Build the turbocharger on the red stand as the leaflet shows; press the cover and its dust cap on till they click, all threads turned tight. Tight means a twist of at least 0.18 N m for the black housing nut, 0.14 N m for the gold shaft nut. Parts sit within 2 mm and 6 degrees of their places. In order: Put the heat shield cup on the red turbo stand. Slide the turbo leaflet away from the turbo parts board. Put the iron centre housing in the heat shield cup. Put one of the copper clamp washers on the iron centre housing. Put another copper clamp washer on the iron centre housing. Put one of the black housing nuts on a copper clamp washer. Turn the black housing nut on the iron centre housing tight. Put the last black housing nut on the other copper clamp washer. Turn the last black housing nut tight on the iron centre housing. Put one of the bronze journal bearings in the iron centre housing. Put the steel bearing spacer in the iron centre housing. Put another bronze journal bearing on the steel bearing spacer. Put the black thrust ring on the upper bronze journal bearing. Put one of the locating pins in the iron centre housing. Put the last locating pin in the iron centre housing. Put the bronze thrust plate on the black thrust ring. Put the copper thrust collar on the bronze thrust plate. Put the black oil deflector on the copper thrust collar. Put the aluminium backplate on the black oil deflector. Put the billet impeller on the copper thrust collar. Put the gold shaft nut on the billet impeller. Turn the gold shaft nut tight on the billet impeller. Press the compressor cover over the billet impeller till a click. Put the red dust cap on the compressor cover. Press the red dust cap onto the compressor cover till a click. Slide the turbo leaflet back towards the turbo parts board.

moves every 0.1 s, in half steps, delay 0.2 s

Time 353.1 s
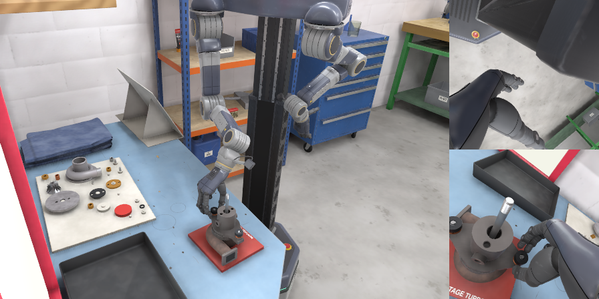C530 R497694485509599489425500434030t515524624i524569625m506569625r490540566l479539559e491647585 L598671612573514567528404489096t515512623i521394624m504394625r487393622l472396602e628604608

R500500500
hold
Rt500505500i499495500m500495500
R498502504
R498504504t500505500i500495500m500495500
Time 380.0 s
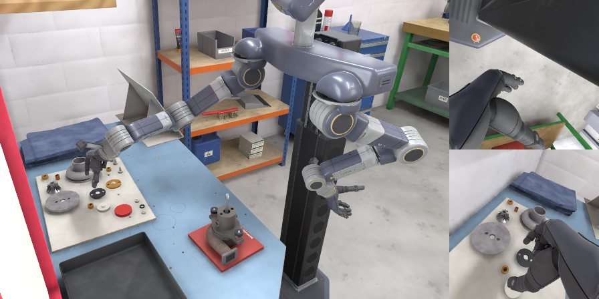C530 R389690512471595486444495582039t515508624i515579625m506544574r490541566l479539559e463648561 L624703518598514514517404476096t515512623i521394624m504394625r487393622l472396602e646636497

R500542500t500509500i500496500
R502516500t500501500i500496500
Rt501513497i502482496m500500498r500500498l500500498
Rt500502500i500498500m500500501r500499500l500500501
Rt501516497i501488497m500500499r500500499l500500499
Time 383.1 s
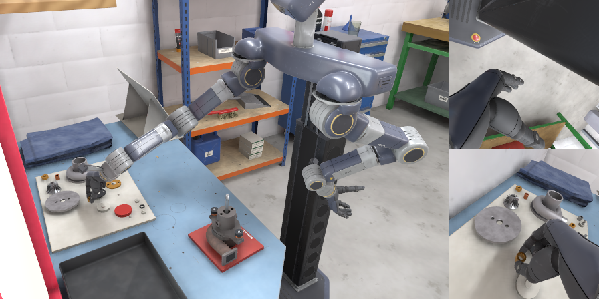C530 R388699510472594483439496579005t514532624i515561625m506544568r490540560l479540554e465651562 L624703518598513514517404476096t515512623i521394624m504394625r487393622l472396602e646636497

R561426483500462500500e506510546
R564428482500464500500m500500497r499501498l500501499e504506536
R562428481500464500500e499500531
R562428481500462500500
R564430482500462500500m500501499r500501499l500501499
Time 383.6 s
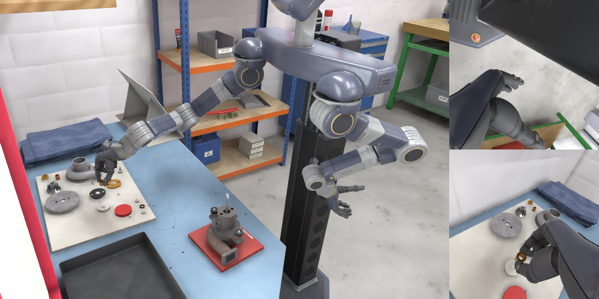C530 R405679505478594475417496555005t514532624i515561625m507544565r490541557l479540552e466653574 L624703518598513514517404476096t515512623i521394624m504394625r487393622l472396602e646636498

R568438482500464500500
R572450479500464498500
R577464476500462498500e498496510
R581476475500464500500e502500511
R586486474500464500500e507506506
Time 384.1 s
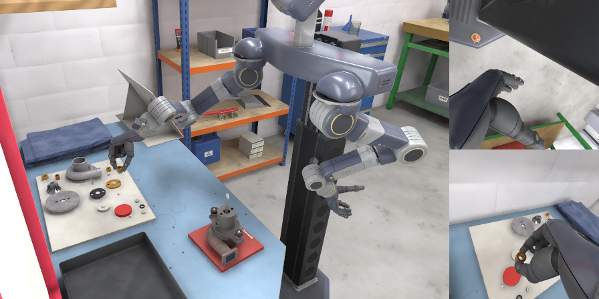C530 R424663499489594469403496522006t514532624i515561625m507545563r490542556l478542551e465652578 L624703518598514514517404476096t515512623i521394624m504394625r487393622l472396602e646636498

R590494473500462500500e510512502
R592498472498462500500e508512500
R592500472498464498500e507510495
R592500474500464498500e506506491
R592500472500464500500e503504486
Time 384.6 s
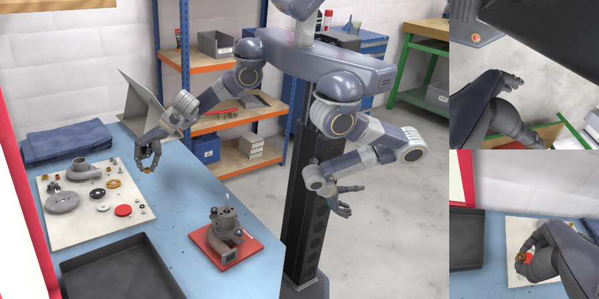C530 R448660492500594467401495487006t514532624i515561625m507545563r490542556l478542551e467655578 L624703518598514514517404476096t515512623i521394624m504394625r487393622l472396602e646636498

R592498472500464500500
R591498471500462500500
R591498471500462500500t503515495r500501500
R592500472500464500500e498498471
R592500472500464498500e495494466
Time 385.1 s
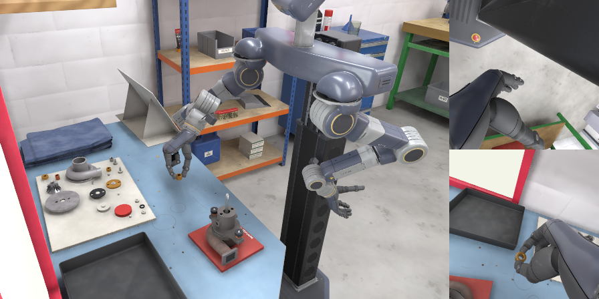C530 R474660484511595469412495453006t515533624i515561625m507545563r490542556l478542551e468656573 L624703518598514514517404476096t515512623i521394624m504394625r487393622l472396602e646636497

R590498473500464498500e496494464
R579498477498468500500e500496465
R564498480498474500500e500496471 L500500502
R541500489500484500500
R515500497500494500500
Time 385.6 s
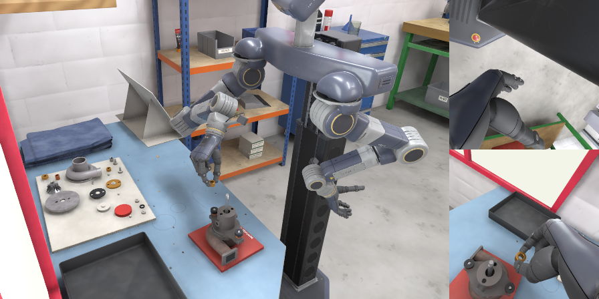C530 R498660476521594474431495427005t516533624i515561625m507545563r490543556l478542551e467654563 L624703518598514514517404476096t515512623i521394624m504394625r487393622l472396602e646636498

hold
hold
hold
hold
hold
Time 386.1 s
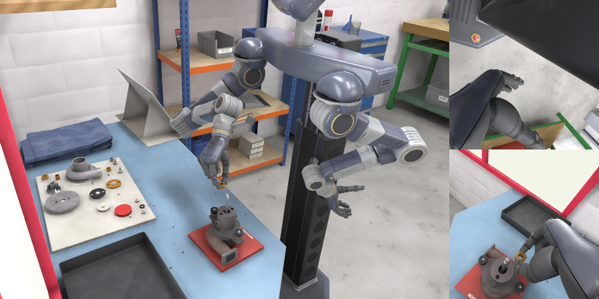C530 R502660475522594476435495424005t516533624i515561625m507545563r490543556l478542551e467654562 L624703518598514514517404476096t515512623i521394624m504394625r487393622l472396602e645636498

R500500500
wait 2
R502500500
R511502496
R521506490
R523506489
R521506490
R513508495
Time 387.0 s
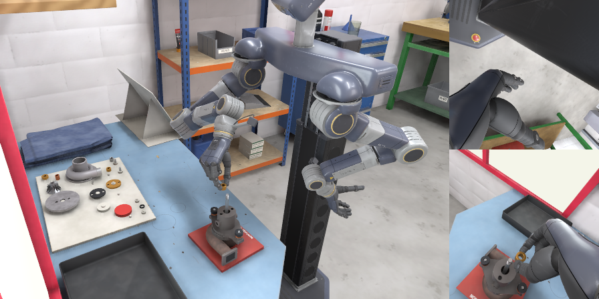C530 R504661474522594476435496424005t516533624i515561625m507545563r490543556l478542551e468654559 L624703518598514514517404476096t515512623i521394624m504394625r487393622l472396602e645636498

R504510499t501514496
R500508502
R500508502
R502508502
R502512502
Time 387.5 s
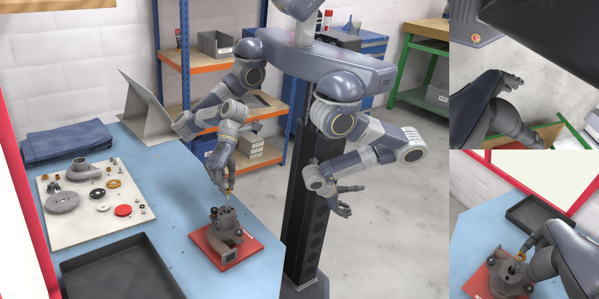C530 R506664472522594476435495424006t515532624i515561625m507545563r490543556l478542551e470655559 L624703518598514514517404476096t515512623i521394624m504394625r487393622l472396602e645636498

R500532502
R500554500e513520532
R502564502e516522536
R502560502e519522533
R500540500
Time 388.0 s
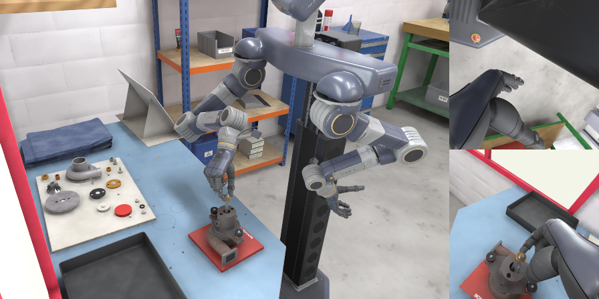C530 R506673472522595476435496424006t515532624i515561625m507545563r490543556l478542551e473660565 L624703518598514514517404476096t515512623i521394624m504394625r487393622l472396602e646636498

R500516500
R502506502
R502504502
hold
hold
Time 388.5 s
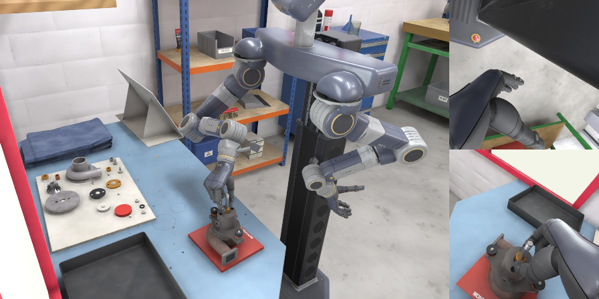C530 R506681472522594476435495424006t515532624i515561625m507545563r490543556l478542551e475662569 L624703518598514514517404476096t515512623i521394624m504394625r487393622l472396602e646636498

R500500500t501511497i502489497
Rt500504499i500496499
Rt500499500i500501500
Rt500498500i500502500
Rt500496500i500503500
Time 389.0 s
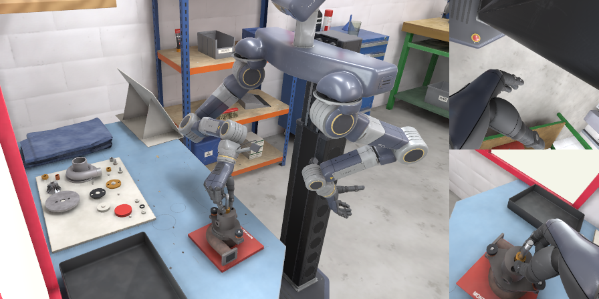C530 R506681472522594476435495424007t515532624i515562625m507545563r490543556l478542551e475662569 L624703518598514514517404476096t515512623i521394624m504394625r487393622l472396602e646636498

Rt500495500i500504500
Rt500492500i500505500m500498503r500498503l500500503
Rt500492500i500504500m500498505r500498506l500499503
Rt499493500m500500506r500499504l501498506
Rm500500506r500500502l500499503
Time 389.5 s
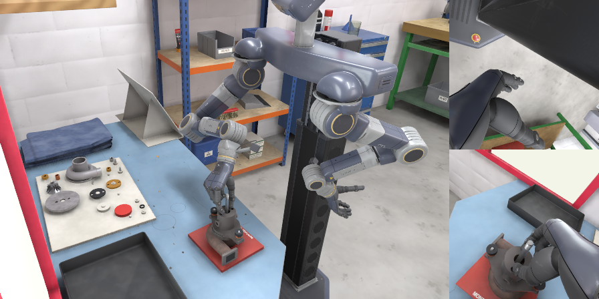C530 R506681472522594476435495424016t516525624i515568625m507543566r490541559l478541553e475662569 L624703518598514514517404476096t515512623i521394624m504394625r487393622l472396602e646636498

R500496502t499497501i500501500m500500506r500500502l500500503
R492478510l500500502
R479460520t500501500r500500502
R456456539500502500500t500503500m500500501r500500502
R437464560500504500500r500500502l500500501e487482567
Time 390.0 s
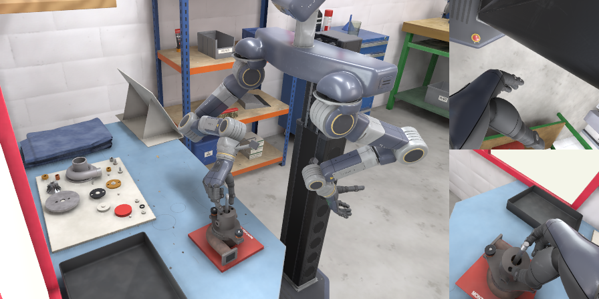C530 R504677474522594476435495424021t515521625i515570625m507543573r490541563l478540558e473661570 L624703518598514514517404476096t515512623i521394624m504394625r487393622l472396602e646636498

R428480572500514500500t500502500r500500502e499490588
R425494577500522500500
R427498578502528500500r500499501l501499501
R427500578502530500500r500499501e536498584
R425500577500530500500e539492583
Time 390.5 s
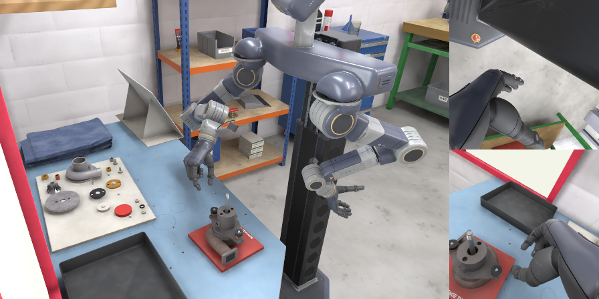C530 R484672493518594472424495435018t515523624i515570625m507543574r490541565l478540559e476660593 L624703518598514514517404476096t515512623i521394624m504394625r487393622l472396602e645636498

R423500577500530500500e540492577
R423500577502530500500e542490567
R425500577502532500500e544490559
R425500577500532500500e544490551
R423500577500530500500e539490544
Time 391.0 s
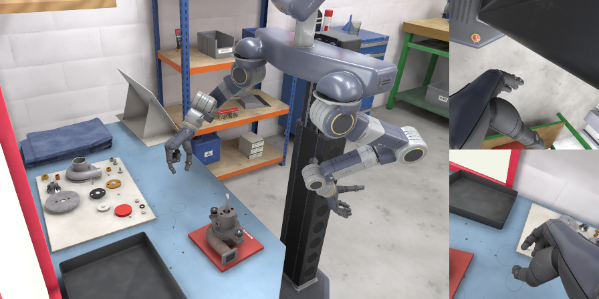C530 R463672515509594468408496460018t515524624i515570625m507543574r490540566l479539560e488658613 L624703518598513514517404476096t515512623i521394624m504394625r487393622l472396602e645636498

R424500575502530500500e535490535
R426500576502530502500e533492528
R426500576500532502500e526492522
R426498576500532500500
R426498576500530500500
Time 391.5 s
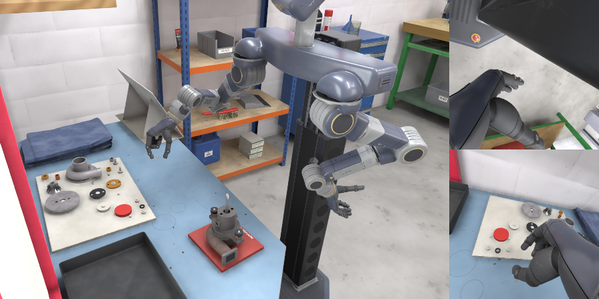C530 R441672536499594467401495489018t515524624i515570625m507543574r490540566l479539560e498655623 L624703518598514514517404476096t515512623i521394624m504394625r487393622l472396602e646636498

R426502576502530500500
R426508574502530500500e503494507
R427518572500528502500e503494507
R428530572500520502500e507498506
R431540571502512500500e507498504
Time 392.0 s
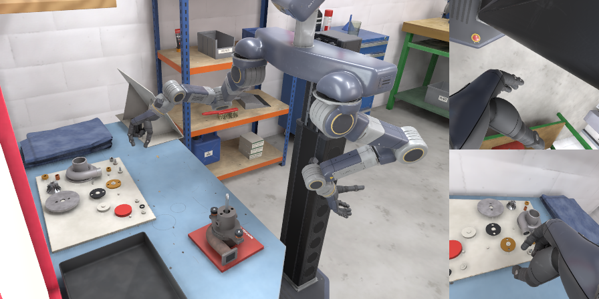C530 R420674557490594468402496517018t515524624i515570625m507543574r490540566l479539560e500654625 L624703518598514514517404476096t515512623i521394624m504394625r487393622l472396602e646636498

R434548567502508500500e504498501
R435552563500506502500
R437554564500506502500
R437556562500506502500e484496498
R437556562500506502500e476492497
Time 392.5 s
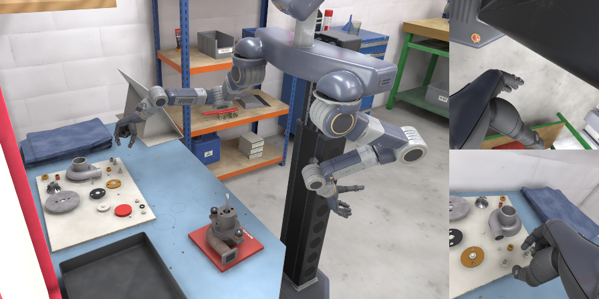C530 R401687577488594469403496525018t515524624i515570625m507543574r490540566l479539560e500653625 L624703518598514514517404476096t515512623i521394624m504394625r487393622l472396602e645636498

R437554560502506500500e471492491
R447546552502506500500e470492489
R460536540e475492492
R479518522500502502500
hold
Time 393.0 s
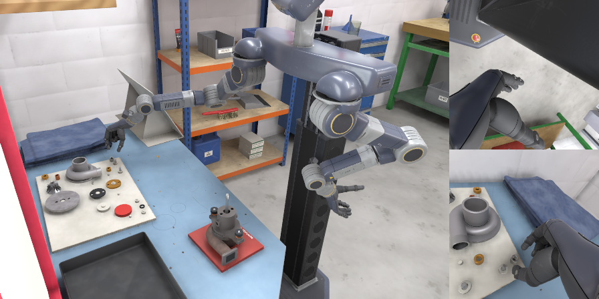C530 R385701592486595470405496530018t515524624i515570625m507543574r490540566l479539560e492651624 L624703518598513514517404476096t515512623i521394624m504394625r487393622l472396602e645636498

hold
R503498497
hold
hold
R501498496
hold
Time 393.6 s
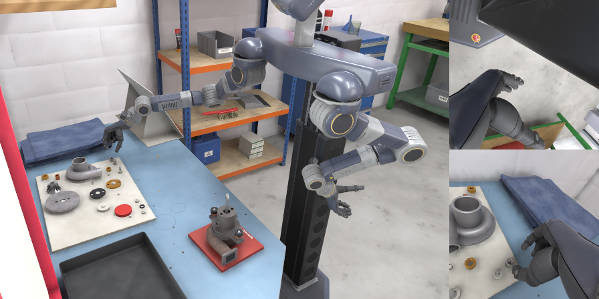C530 R384702593486594470405495530018t515524624i515570625m507543574r490540566l479539560e492651623 L624703518598514514517404476096t515512623i521394624m504394625r487393622l472396602e646636498

R503498497
hold
hold
hold
R499514494t500504499i500497499
R498528489502500500500t501514497i501486497m500501499r500500498l500500498
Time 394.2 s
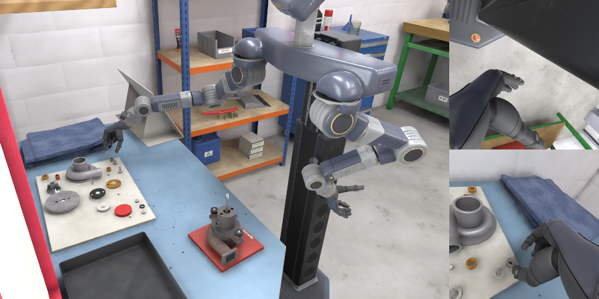C530 R384702593486594470405495530018t515524624i515570625m507543574r490540566l479539560e492651623 L624703518598514514517404476096t515512623i521394624m504394625r487393622l472396602e645636498

R499532487t500505499i500496499m500501500r499500500l500501500
R498526489t501515496i502486496m500500498r500500498l500501498
R499520494t499494502i499506502m499500501r500500501l500500501
R499514494i499506502
R501510496500502500500t499489503
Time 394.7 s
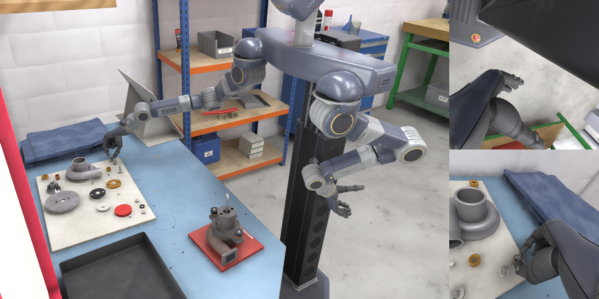C530 R383709590486595471405495530000t516536622i517558623m507544572r490540565l479540558e491654620 L624703518598514514517404476096t515512623i521394624m504394625r487393622l472396602e646636498

R500506498t500495501m500500501
Rt500499500
hold
hold
hold
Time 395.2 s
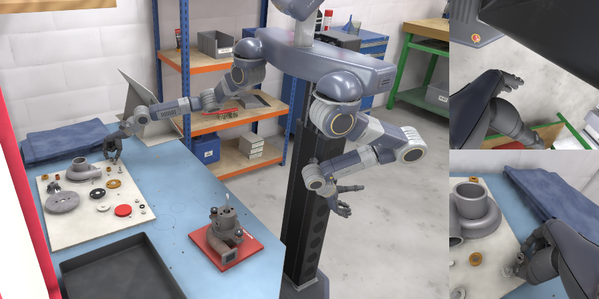C530 R383711590486595471405495531014t515527624i515567625m506544574r490540566l479539559e491654619 L624703518598514514517404476096t515512623i521394624m504394625r487393622l472396602e645636498

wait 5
Rt500506500i500495500
hold
Ri500495500
Rt500505500i500495500
Rt500505500i500495500
Rt500504499i500496499
Rt501509496i502490496m500500497r500501498l500500498
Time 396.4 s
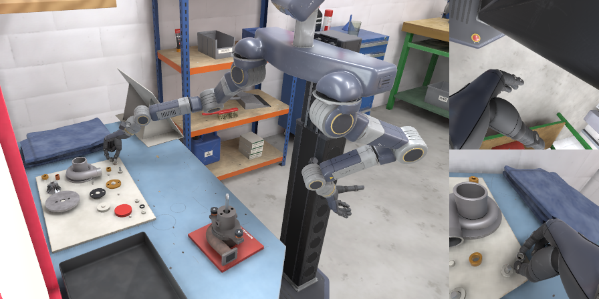C530 R383711590485595471405495531005t515532625i515561626m506544574r490540566l479539559e491654619 L624703518598514514517404476096t515512623i521394624m504394625r487393622l472396602e645636498

Rt502515494i503485494r500500497l501500497
R502490500m500500497
R502476498t501516495i502486495m500500497r500500497l501501497
R506454493500498500500m500500497r500500497e502484517
R516430485500494500500m500500497l500500498e504476526
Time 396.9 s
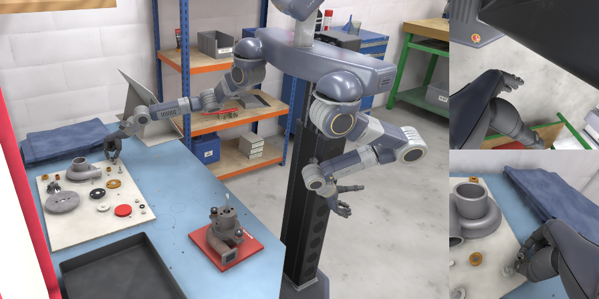C530 R383710590486595471405495531003t515533624i516560625m506544571r490540563l479539557e491654620 L624703518598513514517404476096t515512623i521394624m504394625r487393622l472396602e645636498

R531420472500486500500m500500497r500500497l500500498e514478528
R547422455500478500500e521484527
R558428443500474500500t502516495m500500497r500501497l500501498e521486525
R561432440500472500500e518482522
R561432440500472500500m500500497l500501498e512478521
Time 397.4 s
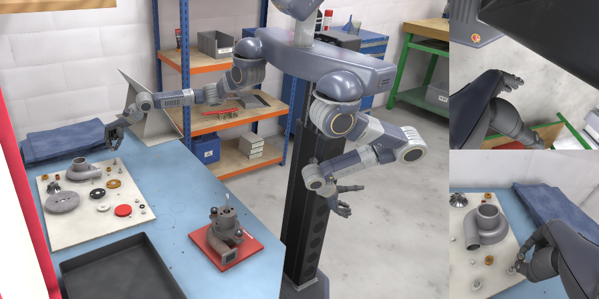C530 R391691582489595469402495519004t515533624i516560625m506544567r490540559l479540553e495649627 L624703518598514514517404476096t515512623i521394624m504394625r487393622l472396602e645636498

R561430440500472498500m500500497r499501499
R561430440500472498500
R561432440500472500500
R563436438498472500500m500501499r500501499l500501499e491474512
R566444435498472498500e487472511
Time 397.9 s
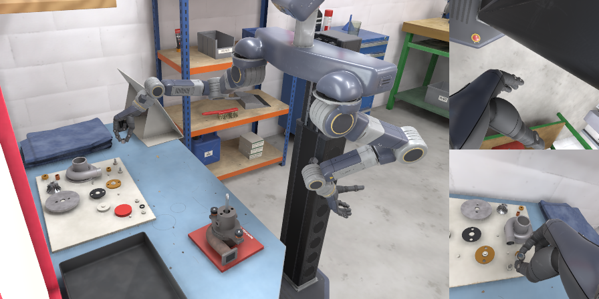C530 R408673566497595468400495493003t515533624i516560625m506544563r490542557l478541551e496643631 L624703518598513514517404476096t515512623i521394624m504394625r487393622l472396602e645636498

R569456429500472498500e485480505
R572470426500470500500e484490496
R574482424498470500500e485498493
R576492425498472500500e482502488
R577498423500474500500e477504485
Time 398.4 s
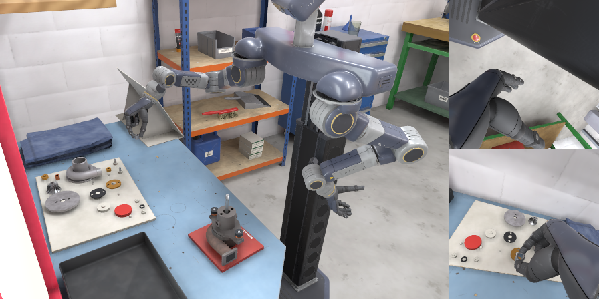C530 R427661547506595469406495466004t515533624i516560625m506545562r490542556l478542550e492639632 L624703518598513514517404476096t515512623i521394624m504394625r487393622l472396602e645636498

R577500423500474500500e470504479
R577500423500472498500e463504475
R576500425500472498500e458502470
R576500425500474500500e455502463
R579500423498474500500e451502454
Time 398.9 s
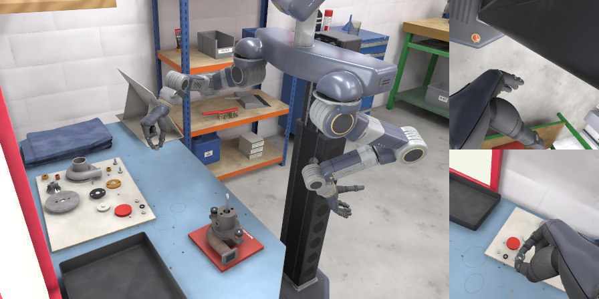C530 R449660526514595472418495443004t515533624i516560625m506545562r490542556l478542550e483640626 L624703518598514514517404476096t515512623i521394624m504394625r487393622l472396602e646636498

R579500423498472500500
R576500425500472500500
R576500425500474500500
R577500423500474500500e445496418
R579498423500472500500e448492412
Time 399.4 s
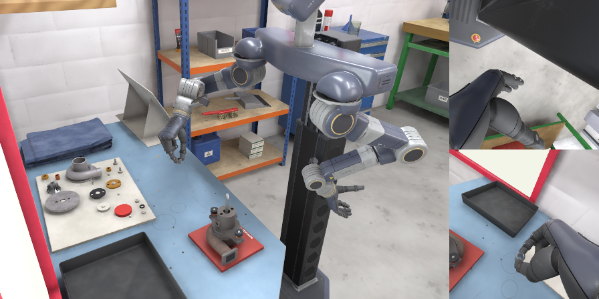C530 R470661505521595476435495424004t515533624i516560625m506545562r490542556l478542550e468641609 L624703518598514514517404476096t515512623i521394624m504394625r487393622l472396602e646636498

R576498425498472500500e459494407
R576500425498474500500e467496402
R576500425500474500500e474494396
R571498432500476500500e483492404
R559498446498480500500e492494424
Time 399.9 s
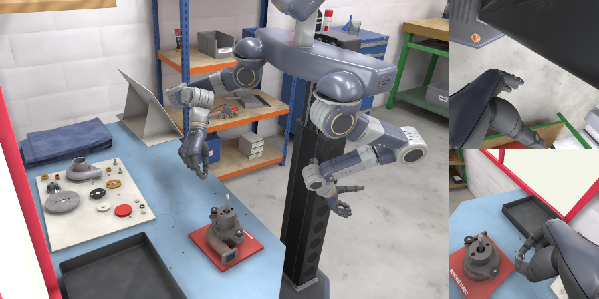C530 R492661484527595483457496410004t515533624i516560625m506545562r490542556l478542550e457638582 L624703518598514514517404476096t515512623i521394624m504394625r487393622l472396602e646636498

R538500466498488500500e498498452
R517500487
R504498499
hold
hold
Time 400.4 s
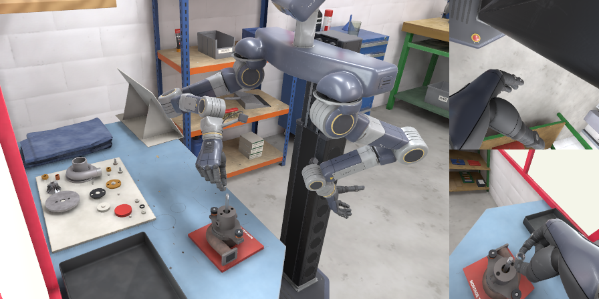C530 R503661473529595486469496405004t515533624i516560625m506545562r490542556l478542550e456637570 L624703518598514514517404476096t515512623i521394624m504394625r487393622l472396602e645636498

hold
hold
R499500504
hold
hold
R502500500
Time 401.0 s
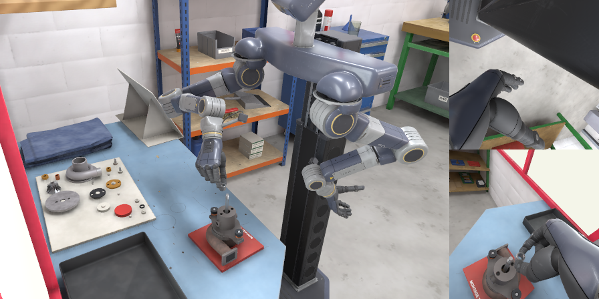C530 R503661474529595486468495405004t515533624i516560625m506545562r490542556l478542550e456638570 L624703518598514514517404476096t515512623i521394624m504394625r487393622l472396602e645636498

hold
R504500499
R515504495502498500500
R525508491504498501500t503515495r500501500
R518508492
R507510497
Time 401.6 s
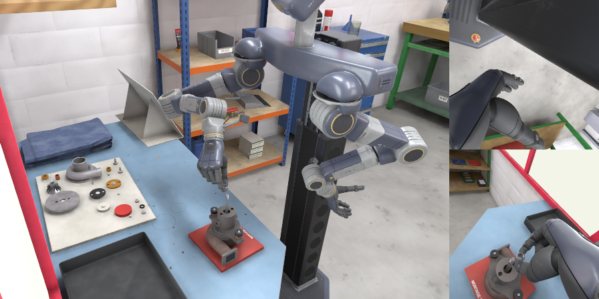C530 R505662473529595487469497405004t515533624i516560625m506545562r490543556l478542550e456638567 L624703518598514514517404476096t515512623i521394624m504394625r487393622l472396602e645636498

R502510502
R500508502
R502506502
R502512502
R502532500
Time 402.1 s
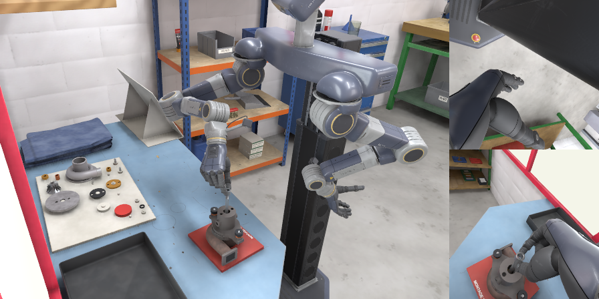C530 R506664472529595488469497405004t516533624i516560625m506545562r490543556l478542550e457639567 L624703518598514514517404476096t515512623i521394624m504394625r487393622l472396602e645636498

R502554500e513526515
R502564502e514528520
R502560502e516528518
R502540500e511518513 L502500500
R502518500
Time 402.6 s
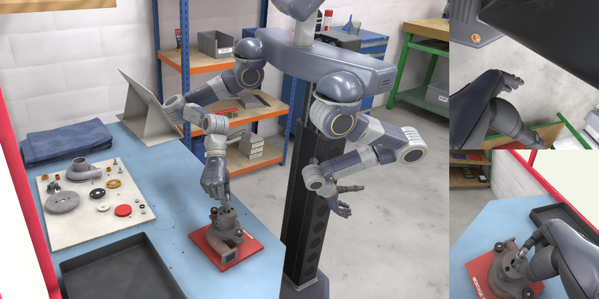C530 R506678472529595488469497405004t516533624i516560625m506545562r490543556l478542550e461646571 L624703518598514514517404476096t515512623i521394624m504394625r487393622l472396602e646636498

R502508502
R502506502
hold
hold
R502500500t500511497i502489497
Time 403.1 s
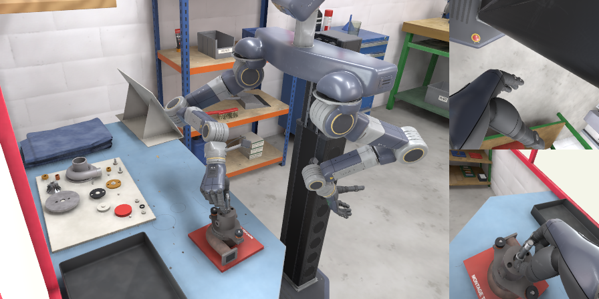C530 R506681472529595488469497405004t516534624i516560625m506545562r490543556l478542550e461647572 L624703518598513514517404476096t515512623i521394624m504394625r487393622l472396602e645636498

Rt500504499i501496499
Rt500499500i500501500
Rt500498500i499502500
Rt500496500i499503500
Rt500495500i499503500
Rt500491500i500507499m500499505r500498503l500498504
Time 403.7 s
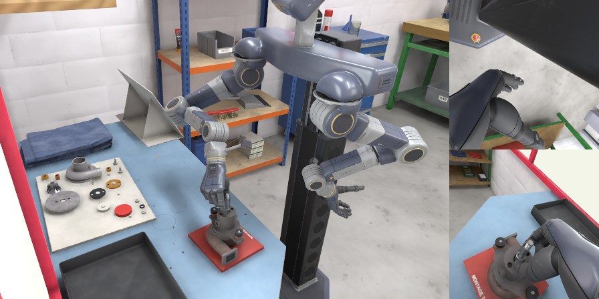C530 R506681472529595488469497405007t516532624i515562626m506545562r490543556l478542550e461647572 L624703518598514514517404476096t515512623i521394624m504394625r487393622l472396602e645636498

Rt499490501i500506500m500499504r500499503l500499503
Rt499491501m500499508r500498507l501498506
Rt499493500m500500506r500500504l501499502
R500496502m500500503r500499503l501498503
R491480504t499496500m500500502r500500502l501499503
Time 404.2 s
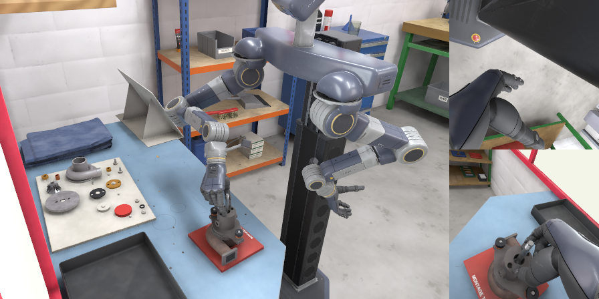C530 R506681472529595488469497405018t516524624i515570626m506544569r490541561l478540555e461647572 L624703518598514514517404476096t515512623i521394624m504394625r487393622l472396602e645636498

R477462509500502500500t499501501m500500502
R453462526500506500500t500503501m500499503r500500502l500500502
R431472542500508500500t500504500m500500502r500500502e489476567
R424492557500514500500m500500502e503486587
R424510565498518500500r500499501e521500597
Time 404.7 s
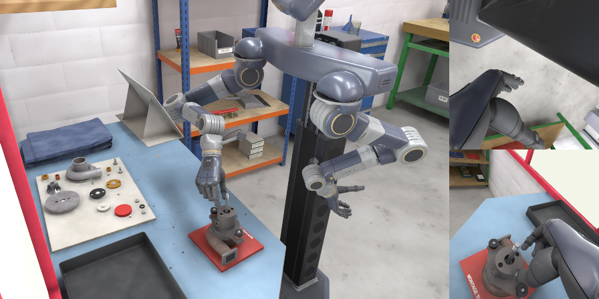C530 R498674476528595487467497406020t515521625i515570626m507543573r490541565l479539559e459642580 L624703518598514514517404476096t515512623i521394624m504394625r487393622l472396602e645636498

R425520569500520500500e531504599
R425520569500520500500e535498590
R425520567500520500500
R423520567500520500500
R425520567500520500500
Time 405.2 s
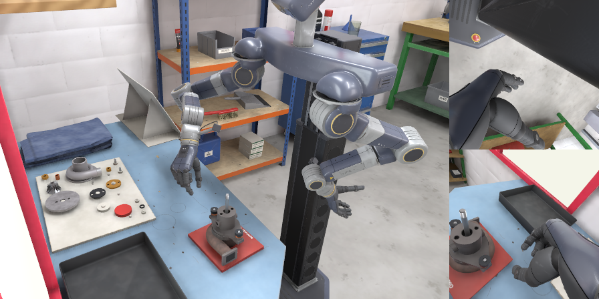C530 R476678494526595481450496413018t515523624i515570626m507543574r490540566l479539559e468642606 L624703518598514514517404476096t515512623i521394624m504394625r487393622l472396602e646636498

R423520567502520500500e539488562
R423520567502520500500e536484551
R423520567500520500500e537486547
R425520567500520502500e534490538
R425520567500520502500e532492532
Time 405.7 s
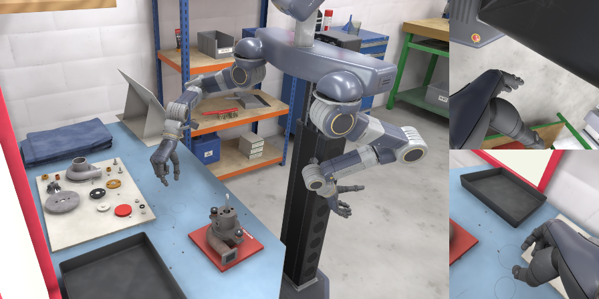C530 R455683513522595477435496425018t515523624i515570626m507543574r490540566l479539559e479639622 L624703518598513514517404476096t515512623i521394624m504394625r487393622l472396602e645636498

R426520565500520500500
R424520565500520500500
R423518567500520500500
R425518567500520500500e512496511
R425520567502520500500e506496508
